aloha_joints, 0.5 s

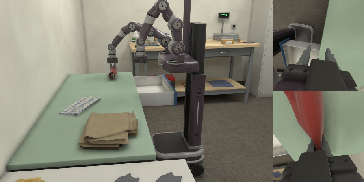R joints 15 57 6 75 0 42 -103, 543 -323 210, 0 0 -100, 100 -3 0, 24. L joints 4 4 22 128 -1 26 86, 321 206 319, -1 1 -100, 100 -1 -1, 51. Torso joints 714. Base. Camera 465 1915 759, -6 -94 -32, -100 7 -2
[0.063, 0.068, 0.392, 2.232, -0.013, 0.455, 1.508, 0.54, 0.270, 0.994, 0.112, 1.301, -0.004, 0.726, -1.805, 0.25, 0.714, 0.000, 0.000, 0.000]

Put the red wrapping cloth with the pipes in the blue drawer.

[0.064, 0.068, 0.392, 2.232, -0.012, 0.454, 1.507, 0.54, 0.283, 0.913, 0.142, 1.395, -0.006, 0.684, -1.757, 0.15, 0.714, 0.000, 0.000, 0.000]
